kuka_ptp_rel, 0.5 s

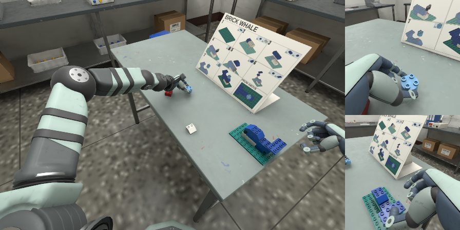R joints 154 84 39 125 41 -5 -20, 471 -238 949, 10 71 -70, 99 -13 0, 28, tips 13 11 91, 13 67 91, 5 37 62, -8 34 56. L joints 107 29 44 73 8 3 2, 711 142 836, 25 -67 -70, -93 -35 1, 17, tips 12 -18 105, 13 -58 105, 5 -37 59, -8 -34 53. Torso joints 603. Base. Camera 128 24 1332, 62 21 -76, 32 -95 0

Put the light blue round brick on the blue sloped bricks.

R: PTP_REL {A1 -0.11, A2 -0.04, A3 -0.07, A4 -0.04, A5 -0.14, A6 0.04, A7 -0.06}
R: GRIP(28.5)
L: PTP_REL {A1 4.30, A2 -2.33, A3 2.68, A4 8.88, A5 -2.00, A6 -6.28, A7 -6.62}
L: GRIP(1.7)
L: SET_middle({middle_x 0.1, middle_y -0.1, middle_z -2.9})
L: SET_ring({ring_x 0.0, ring_y -1.1, ring_z -3.6})
